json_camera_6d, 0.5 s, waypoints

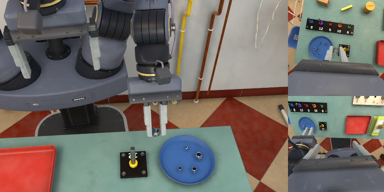R -145 -53 508, 0 68 74, -98 14 -13, 110. L 27 76 646, 6 95 30, -99 8 -8, 20. Camera 668, 0 -68 -74
{"right": {"position": [-0.145, -0.053, 0.508], "rotation": [0.186, 0.724, -0.664, -0.982, 0.135, -0.128], "gripper": 0.110}, "left": {"position": [0.027, 0.076, 0.646], "rotation": [0.099, 0.296, -0.950, -0.993, 0.084, -0.077], "gripper": 0.020}}

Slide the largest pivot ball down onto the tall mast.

{"right": {"position": [-0.145, -0.053, 0.508], "rotation": [0.187, 0.723, -0.665, -0.982, 0.136, -0.128], "gripper": 0.110}, "left": {"position": [-0.026, 0.097, 0.642], "rotation": [0.100, 0.297, -0.950, -0.993, 0.083, -0.078], "gripper": 0.010}}
